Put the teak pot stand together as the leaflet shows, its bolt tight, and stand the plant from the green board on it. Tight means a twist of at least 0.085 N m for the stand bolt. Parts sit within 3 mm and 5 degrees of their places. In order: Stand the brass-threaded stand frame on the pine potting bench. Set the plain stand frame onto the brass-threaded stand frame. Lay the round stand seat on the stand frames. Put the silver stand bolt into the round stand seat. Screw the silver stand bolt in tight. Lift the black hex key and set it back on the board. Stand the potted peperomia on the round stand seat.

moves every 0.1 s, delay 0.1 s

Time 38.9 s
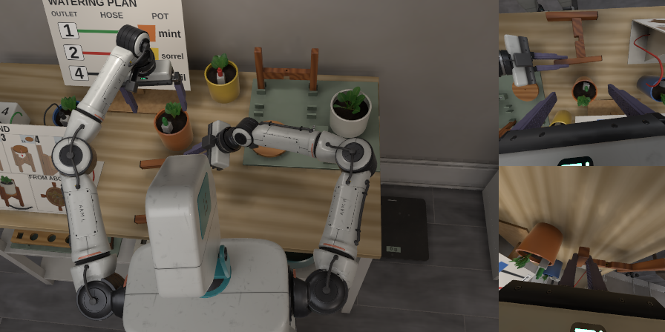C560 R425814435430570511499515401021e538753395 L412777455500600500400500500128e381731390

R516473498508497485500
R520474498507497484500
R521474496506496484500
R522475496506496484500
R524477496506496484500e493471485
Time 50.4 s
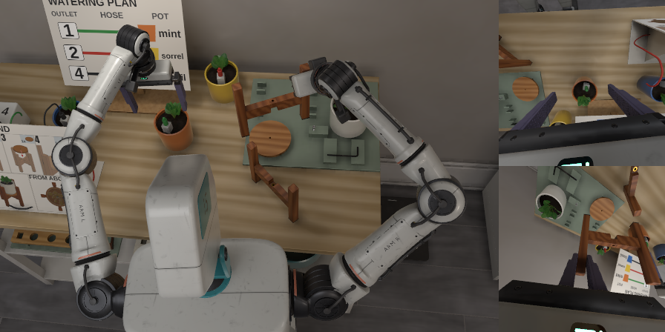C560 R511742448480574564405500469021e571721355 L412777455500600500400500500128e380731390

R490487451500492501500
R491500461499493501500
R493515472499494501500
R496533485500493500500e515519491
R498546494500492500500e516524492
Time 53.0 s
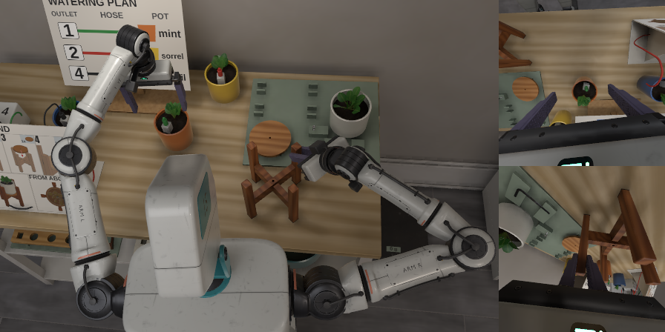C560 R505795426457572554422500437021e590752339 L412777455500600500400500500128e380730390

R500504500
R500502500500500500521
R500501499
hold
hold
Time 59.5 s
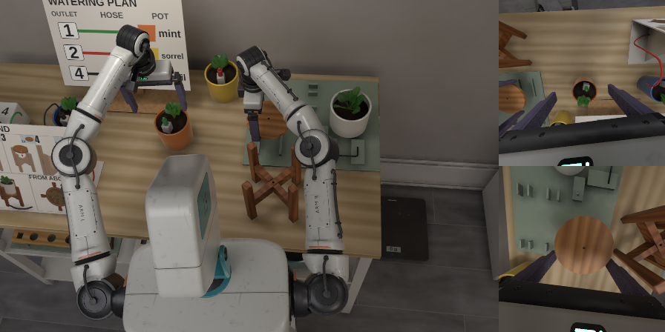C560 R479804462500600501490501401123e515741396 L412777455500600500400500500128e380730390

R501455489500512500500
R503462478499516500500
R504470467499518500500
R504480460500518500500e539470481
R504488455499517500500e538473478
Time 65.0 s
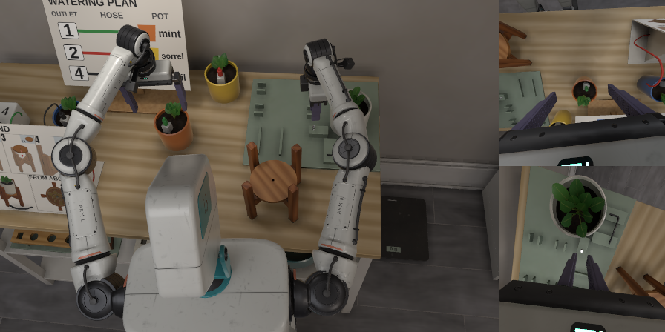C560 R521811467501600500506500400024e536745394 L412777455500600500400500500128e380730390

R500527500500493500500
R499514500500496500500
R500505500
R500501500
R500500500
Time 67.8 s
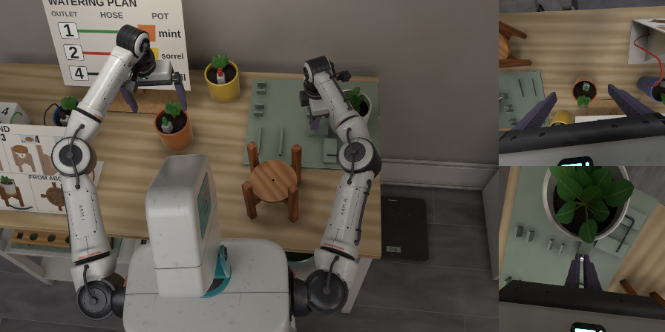C560 R521823467499600501516501401009e540751394 L412777455500600500400500500128e380730390

R500489500
hold
hold
R500500500
R500497500500499500500
R500482500500494500500e496490499
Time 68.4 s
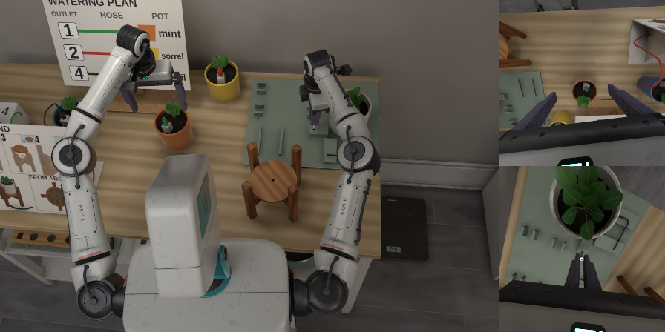C560 R521818467500600501516501401009e540749394 L412777455500600500400500500128e380730390

R499466498500489500500e494482498
R495456491500486500500
R490454482500484500500
R484457474500483499500
R480462467499483500500
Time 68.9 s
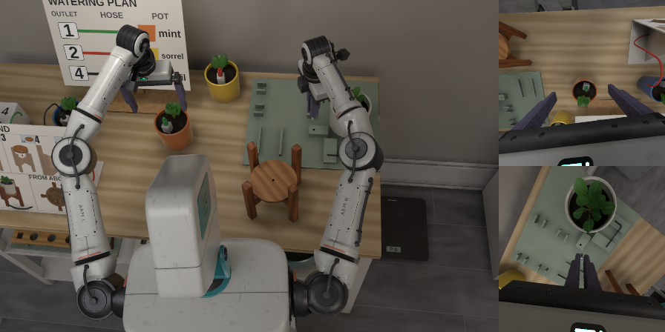C560 R519803465499600501533501406009e541739391 L412777455500600500400500500128e380731390

R478467463499483500500e515476482
R476471461499483500500e513478482
R475474459499483500500e511482484
R474476458499483500500e509486485
R473478457499483501500e507487487
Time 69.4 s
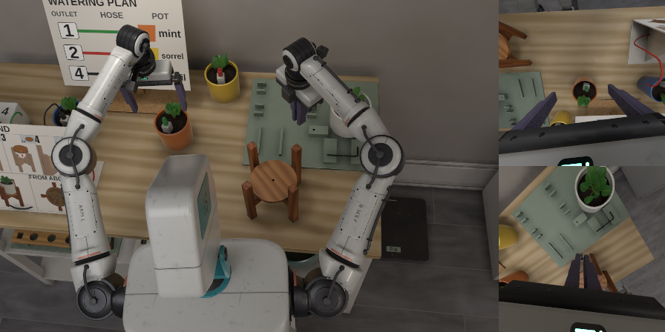C560 R507782443500600502564501423009e549727381 L412777455500600500400500500128e380730390

R473481456498484501500e505488488
R473486455498484500500e504490490
R473494457499484500500e503493493
R478507466499485500500e503498496
R484521476499487501500
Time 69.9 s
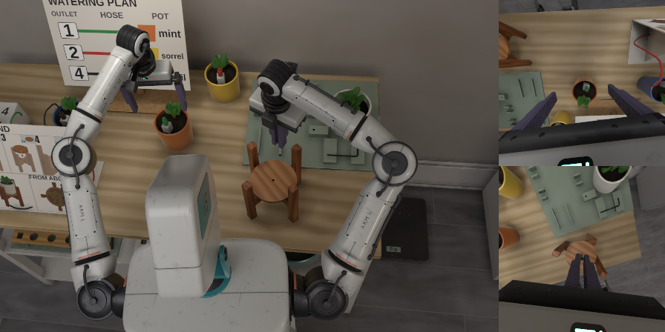C560 R493773419501600502585500447009e552721375 L412777455500600500400500500128e380730390

R491536487499487501500
R497547495499485500500
R499545499499487500500e507518508
R500536500500490501500e505513505
R500522500500494500500
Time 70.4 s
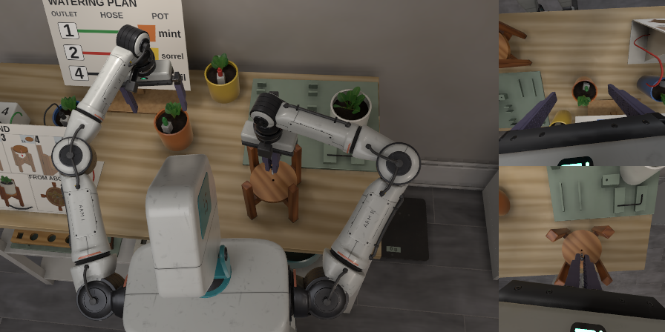C560 R489792412500600500596500471009e555728378 L412777455500600500400500500128e380730390

R500511500500497500500
hold
hold
R500500500
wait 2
R500501499
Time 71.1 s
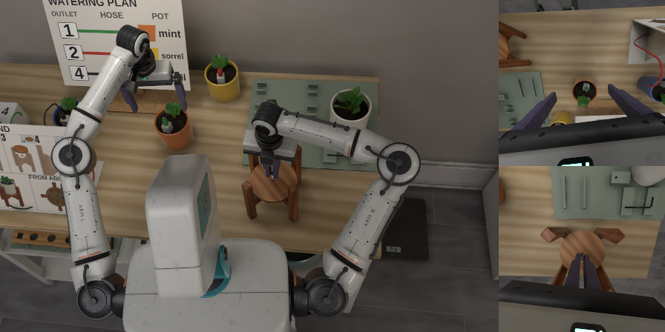C560 R489799412500600501597500477009e556731379 L412777455500600500400500500128e380730390

R500502499
R501504499499499500500
R501507500
R500511500500500500500
R500513500
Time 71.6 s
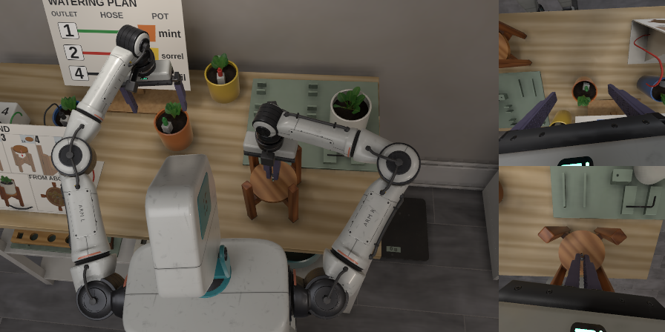C560 R489801412500600500597500478009e556732379 L412777455500600500400500500128e380730390

R500513500
R500512500
R500508500
R500504500
hold
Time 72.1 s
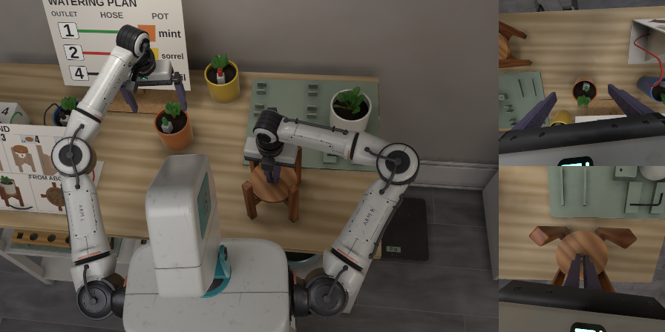C560 R489807412500600500597500477009e557734381 L412777455500600500400500500128e380730390

hold
R500501500500522500500e498493498
R500501500500545500500
R500501500500553500500e496489496
R500501500500552500500
R500501499500552500500e496489496
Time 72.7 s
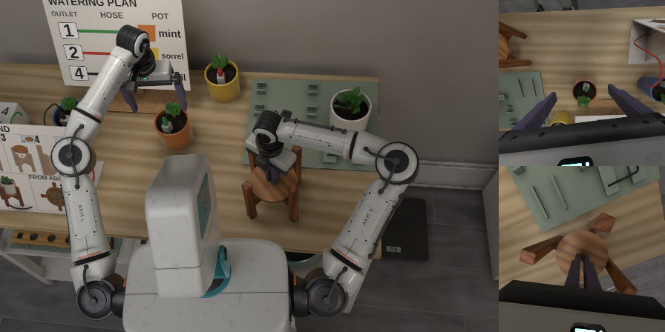C560 R489807412500600500572500431009e556731379 L412777455500600500400500500128e380730390

R500501499500553500500
R501501499500553500500e495488496
R501501499499553500500
R501501499499553500500e494489496
R500501499500552500500
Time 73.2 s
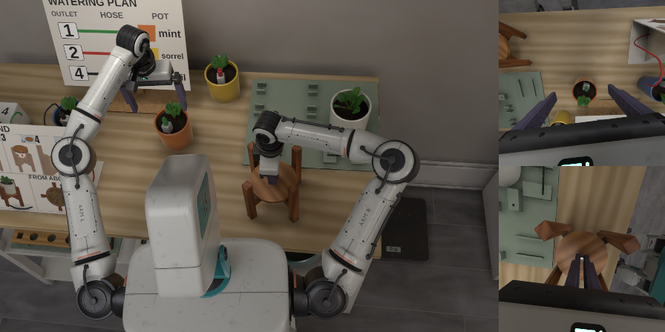C560 R489807412500600501491501400009e554725377 L412777455500600500400500500128e380730390

R500501499500552500500e492486494
R500501499499553500500
R500501499499553500500e491487495
R500501499499553500500e496494498
R500501499500553500500
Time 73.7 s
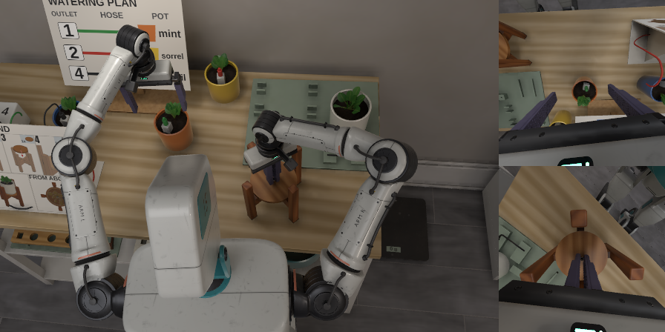C560 R489807412500600500407500463009e550718374 L412777455500600500400500500128e380730390

R500501499500553500500e500500500
R500501499500552500500
R500501499499552501500e501501500
R500501499500553501500e503504502
R500501500500553500500
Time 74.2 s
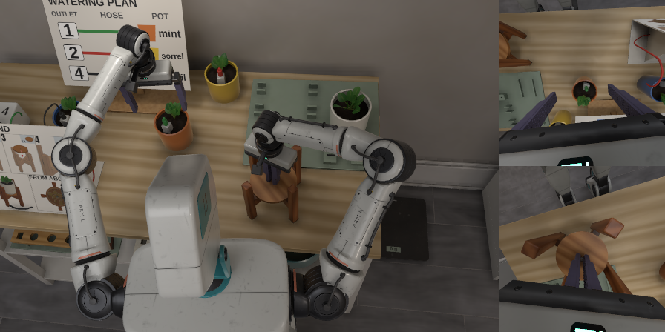C560 R489807412500600500419500558009e549717374 L412777455500600500400500500128e380730390

R500501500500553500500e499500500
R500501500500549500510
R500501500500530500500e500501500
R500501500500510500500
hold
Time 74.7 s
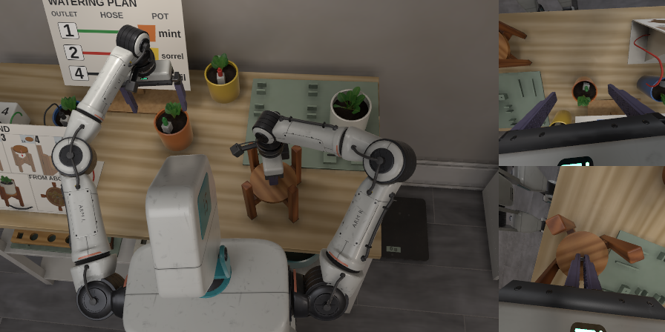C560 R489807412500600500491500600009e549716373 L412777455500600500400500500128e380731390

hold
hold
hold
hold
R500500500500478500500
R500500500500455500500e508512506
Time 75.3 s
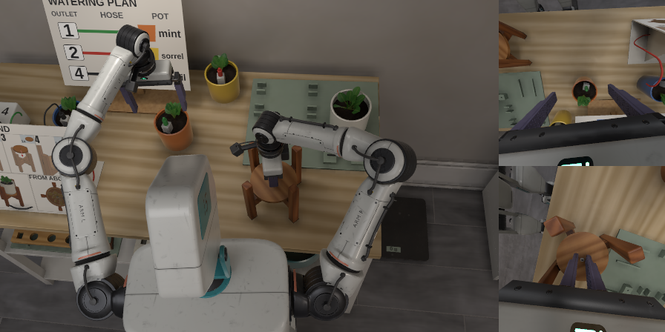C560 R489807412500600500492500600019e549717373 L412777455500600500400500500128e381731390

R500500500499446500500
R500499500500446500500e507512505
R500500500500446500500
R500500500500446500500
R500500501500446500500e504511505
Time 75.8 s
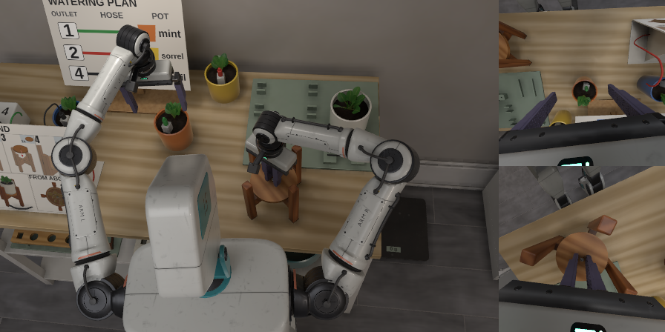C560 R489807412500600500414500552019e553724377 L412777455500600500400500500128e380730390

R500500500500446500500
R499499500500446500500
R500500500500446500500e502510504
R500500500500446499500
R500500500500446499500
